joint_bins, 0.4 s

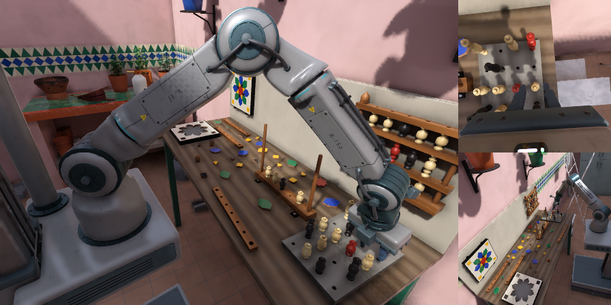R joints 29 48 -19 92 48 34 -72, 554 -385 95, 33 -4 -94, -11 -99 0, 35. Torso joints 557. Base. Camera 48 -505 564, 50 73 -48, 83 -56 1

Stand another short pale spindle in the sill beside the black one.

137 143 142 128 139 110 114 82 128 128 128 128
